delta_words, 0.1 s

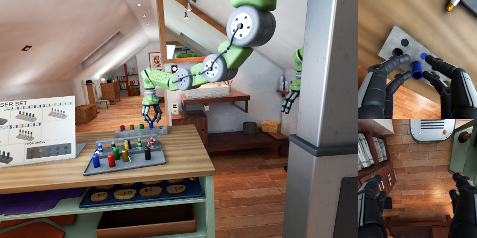R 577 242 957, 0 100 0, -100 0 -3, 126, tips 18 -74 147, 18 74 147, -18 74 147, -18 -74 147. L -172 290 1109, -3 100 -3, -78 -4 -63, 26, tips 18 21 146, 18 -21 146, -18 -18 147, -18 18 148. Base. Camera 369, -2 25 97, 100 7 0

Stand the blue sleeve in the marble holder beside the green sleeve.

R right 0 tipaway 0 L right 1 down 11 tipaway 0 close 1t500500500i500500501m500507498r500493498 B500500500
